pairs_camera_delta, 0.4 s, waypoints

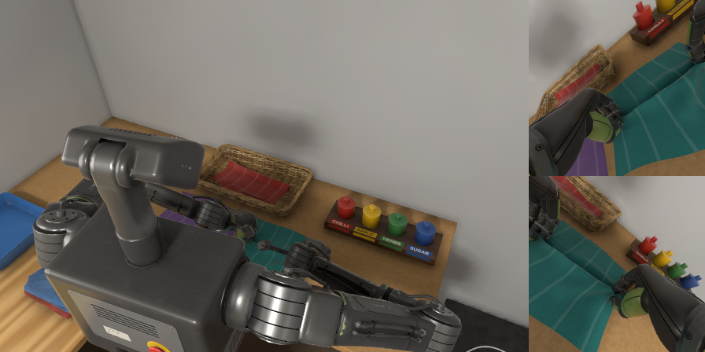R 116 250 1155, 2 69 72, 41 -66 62, 0, tips 16 43 122, 21 57 125, 5 59 124, -13 54 121, -28 56 110. L -49 188 1235, 9 75 65, -54 59 -60, 0, tips 17 -45 120, 21 -58 124, 4 -55 123, -13 -55 122, -28 -57 109. Base. Camera 971, -5 -75 -66

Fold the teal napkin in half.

R: position x=+0 y=+0 z=+0 rotation rx=-0.3 ry=+0.1 rz=+0.2 thumb thumb_x=+2 thumb_y=+16 thumb_z=-7 index index_x=+0 index_y=-10 index_z=-4 middle middle_x=+0 middle_y=-5 middle_z=-2 ring ring_x=+0 ring_y=+1 ring_z=+1 little little_x=+0 little_y=+0 little_z=+0 | L: position x=+0 y=-1 z=+1 rotation rx=+0.4 ry=+0.1 rz=-0.2 thumb thumb_x=+1 thumb_y=-12 thumb_z=-4 index index_x=-1 index_y=+11 index_z=-3 middle middle_x=+0 middle_y=+4 middle_z=-1 ring ring_x=+0 ring_y=+2 ring_z=+0 little little_x=+0 little_y=+2 little_z=+0 | base forward=+0 left=+0 turn_left=+0.0
